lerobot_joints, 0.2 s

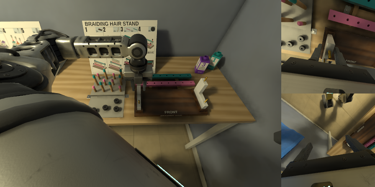R joints 107 56 -79 132 -66 102 -101, 295 -187 291, 0 0 -100, 0 100 0, 110. L joints 57 63 -67 122 74 -92 94, 360 251 98, 1 0 -100, 62 -79 0, 40. Torso joints 464. Base. Head 37 53. Camera 100 45 489, 49 37 -79, 60 -80 0
{"right_j1.pos": 106.9, "right_j2.pos": 56.2, "right_j3.pos": -79.4, "right_j4.pos": 131.6, "right_j5.pos": -66.1, "right_j6.pos": 101.6, "right_j7.pos": -101.1, "right_grip.pos": 100, "left_j1.pos": 57.0, "left_j2.pos": 63.0, "left_j3.pos": -66.7, "left_j4.pos": 122.3, "left_j5.pos": 73.9, "left_j6.pos": -92.0, "left_j7.pos": 94.1, "left_grip.pos": 37, "t1.pos": 463.8, "forward.pos": 0.0, "left.pos": 0.0, "turn_left.pos": 0.0, "pan.pos": 37.0, "tilt.pos": 52.6}

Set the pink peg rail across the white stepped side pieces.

{"right_j1.pos": 106.9, "right_j2.pos": 56.2, "right_j3.pos": -79.4, "right_j4.pos": 131.6, "right_j5.pos": -66.1, "right_j6.pos": 101.6, "right_j7.pos": -101.1, "right_grip.pos": 100, "left_j1.pos": 59.7, "left_j2.pos": 63.2, "left_j3.pos": -64.5, "left_j4.pos": 123.4, "left_j5.pos": 77.5, "left_j6.pos": -95.4, "left_j7.pos": 94.6, "left_grip.pos": 37, "t1.pos": 463.8, "forward.pos": 0.0, "left.pos": 0.1, "turn_left.pos": 0.0, "pan.pos": 37.0, "tilt.pos": 52.6}
